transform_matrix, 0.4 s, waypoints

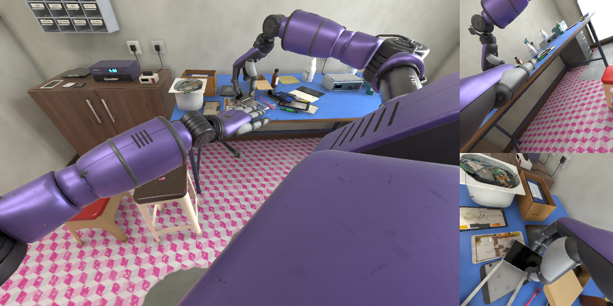R 808 -839 722, -12 3 -99, 99 -3 -12, 59, tips 24 37 218, 42 120 219, 11 124 220, -18 75 98, -39 74 89. L 582 -562 624, 4 -40 -91, -16 90 -40, 51, tips 97 -182 130, 46 -250 171, 8 -268 179, -31 -254 171, -70 -215 149. Camera 225 -62 1120, 49 -55 -68, -74 -67 1
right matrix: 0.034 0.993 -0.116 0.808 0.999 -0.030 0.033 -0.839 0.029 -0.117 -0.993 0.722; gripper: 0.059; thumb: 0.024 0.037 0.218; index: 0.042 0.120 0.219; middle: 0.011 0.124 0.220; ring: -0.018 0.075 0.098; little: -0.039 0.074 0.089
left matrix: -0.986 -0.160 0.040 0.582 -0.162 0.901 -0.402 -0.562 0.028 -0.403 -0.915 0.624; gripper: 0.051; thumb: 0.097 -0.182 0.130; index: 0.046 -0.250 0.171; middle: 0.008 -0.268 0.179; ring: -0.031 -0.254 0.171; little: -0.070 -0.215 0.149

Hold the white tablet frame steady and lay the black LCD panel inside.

right matrix: -0.438 0.894 -0.094 0.800 0.899 0.434 -0.062 -0.797 -0.015 -0.111 -0.994 0.740; gripper: 0.044; thumb: 0.027 0.051 0.216; index: 0.041 0.115 0.218; middle: 0.011 0.118 0.218; little: -0.038 0.074 0.089
left matrix: -0.986 -0.160 0.040 0.584 -0.162 0.901 -0.403 -0.565 0.028 -0.404 -0.914 0.619; index: 0.047 -0.253 0.167
